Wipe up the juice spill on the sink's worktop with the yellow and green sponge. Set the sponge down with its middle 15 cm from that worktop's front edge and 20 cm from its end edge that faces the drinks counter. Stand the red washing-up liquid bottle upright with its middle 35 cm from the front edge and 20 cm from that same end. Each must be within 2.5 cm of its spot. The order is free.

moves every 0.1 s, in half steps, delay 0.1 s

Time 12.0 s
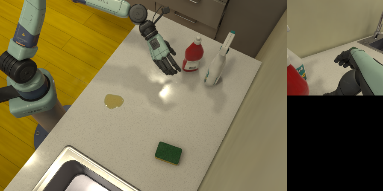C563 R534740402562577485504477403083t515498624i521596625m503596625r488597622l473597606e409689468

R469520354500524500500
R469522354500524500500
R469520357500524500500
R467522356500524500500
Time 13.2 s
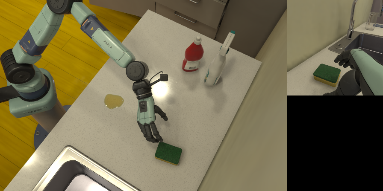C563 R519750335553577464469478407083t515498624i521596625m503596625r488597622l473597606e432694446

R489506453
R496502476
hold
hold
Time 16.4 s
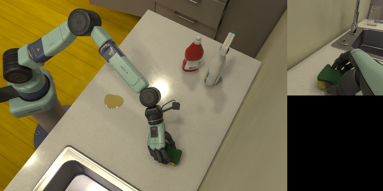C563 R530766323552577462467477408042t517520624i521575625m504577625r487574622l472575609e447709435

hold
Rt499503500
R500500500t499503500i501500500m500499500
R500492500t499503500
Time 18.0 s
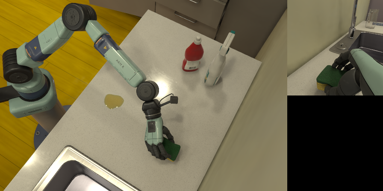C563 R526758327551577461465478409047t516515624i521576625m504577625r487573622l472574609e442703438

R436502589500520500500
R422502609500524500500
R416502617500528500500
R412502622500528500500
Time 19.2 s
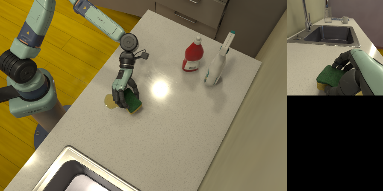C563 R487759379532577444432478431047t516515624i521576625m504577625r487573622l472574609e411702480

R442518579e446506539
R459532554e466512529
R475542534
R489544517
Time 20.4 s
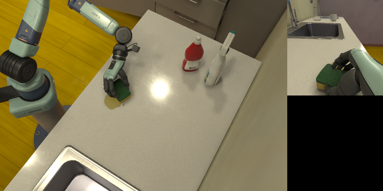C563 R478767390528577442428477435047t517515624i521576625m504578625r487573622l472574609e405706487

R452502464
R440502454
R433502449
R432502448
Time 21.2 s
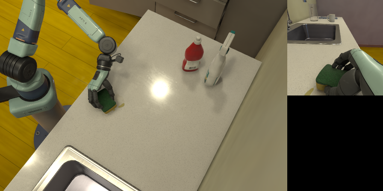C563 R461767375528577442428478435048t517514624i521576625m504578625r487573622l472574609e400701486

R531502481
R552502509
R565502534e525510494
R570502546e522512498
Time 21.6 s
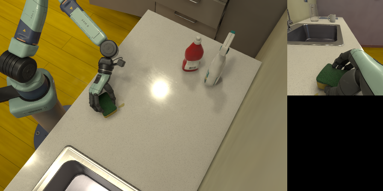C563 R467767375528577442428477435048t517515624i521576625m504578625r487573622l472574609e405703484

R572502550
R570502551
R562502547
R553502540
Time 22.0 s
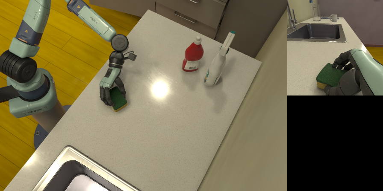C563 R477767382528577442428477435048t517515624i521576625m504578625r487573622l472574609e408705484

R536502526
hold
R508502506
hold
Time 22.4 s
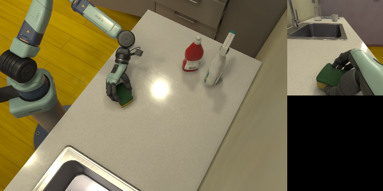C563 R481767385528577442428477435048t517515624i521576625m504578625r487573622l472574609e410707484

hold
hold
R507486508
R512470520
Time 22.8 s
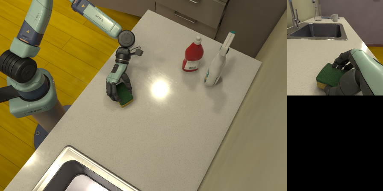C563 R482767386528577442428477435048t517515624i521576625m504578625r487573622l472574609e409706484

R526456547501496498500
R539454575501490498500
R553464599500478500500
R561478616500468500500
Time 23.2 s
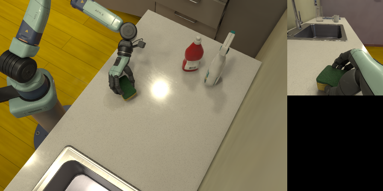C563 R487761395531577444430478432047t517515624i521576625m504578625r487573622l472574609e406705485

R563490623500460500500
R565494627500456500500
R565494627500456500500
R565494624500456500500
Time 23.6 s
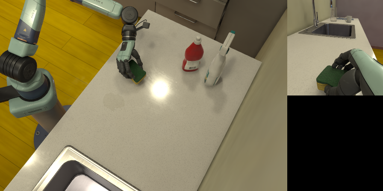C563 R499759418543577453450477417047t517515624i521576625m504578625r487573622l472574609e399705489

R566494625500456500500
R565496624500456500500
R564496621500458500500
R559498614501460498500
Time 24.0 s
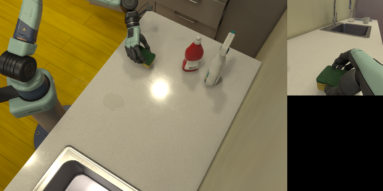C563 R508758435552577463468477408047t517515624i521576625m504578625r487573622l472574609e395706491

R552506598501470498500
R541514579501480498500
R529530554
R516540531
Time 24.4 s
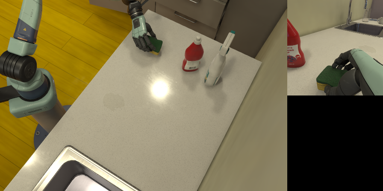C563 R515760449557577470481478404047t517515624i521576625m504578625r487573622l472574609e396708492

R507542513
R503536505
R500524503
hold
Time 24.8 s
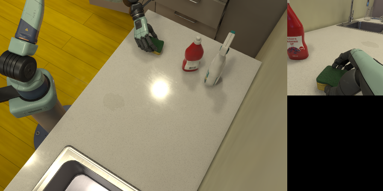C563 R516766451557577471481478404047t517515624i521576625m504578625r487573622l472574609e397711494

hold
hold
hold
Rt498503500i500502500m500500501r501500500l500501500
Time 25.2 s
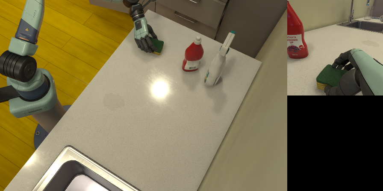C563 R516766451557577471481478404047t517515624i521576625m504578625r487573622l472574609e397712494

Rt498495501i500509501m500507501r500509501l500508501
Rt498486500i500517500m500515500r500516501l501517499
Rt499485499i500517499m500516499r500516500l501517498
Rt499488499i499511499r500515498
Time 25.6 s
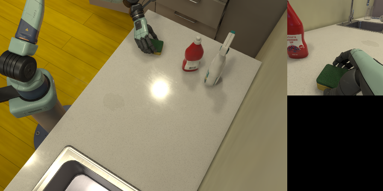C563 R516767451557577471481478404074t515503625i521591626m504591626r487588623l472590609e397712494

Rt500495500r500509498l500505498
Rr500504499l500504498
hold
hold
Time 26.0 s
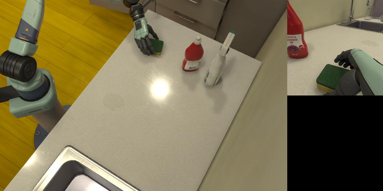C563 R516767451557577471481478404084t515498625i521596625m504596625r487596621l473597606e397712494

hold
R492488504
R482474509
R465452518
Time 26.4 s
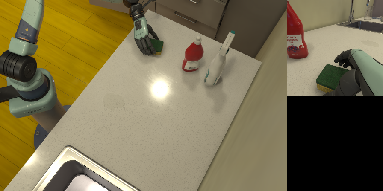C563 R515764452557577471481478404084t515498625i521596625m504596625r487596621l473597606e396711494

R450434524
R435420527
R426412528
R423414523
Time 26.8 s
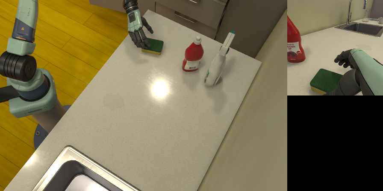C563 R507754456557577471481478404084t515498625i521596625m504596625r487596621l473597606e386704493

R427418518
R437436511e440456475
R454452506
R473474504
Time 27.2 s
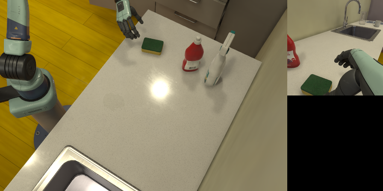C563 R496743458557577471481478404084t515498625i521596625m504596625r487596621l473597606e376697489

hold
R497496500
hold
hold
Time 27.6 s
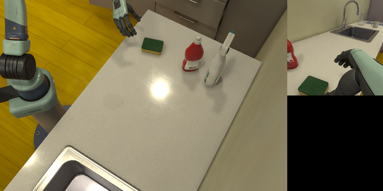C563 R494741458557577471481478404084t515498625i521596625m504596625r487596621l473597606e374695488

R500500500
hold
hold
hold
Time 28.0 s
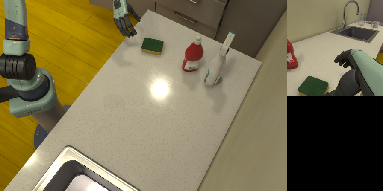C563 R494741458557577471481478404084t515498625i521596625m504596625r487596621l473597606e374695488

hold
hold
hold
hold
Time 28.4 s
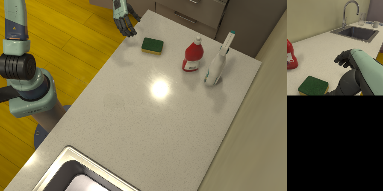C563 R494741458557577471481478404084t515498625i521596625m504596625r487596621l473597606e374695488

hold
hold
hold
hold
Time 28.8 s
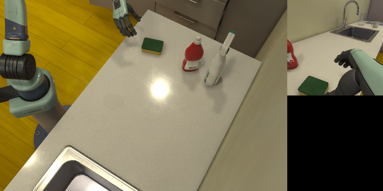C563 R494741458557577471481478404084t515498625i521596625m504596625r487596621l473597606e374695488

done
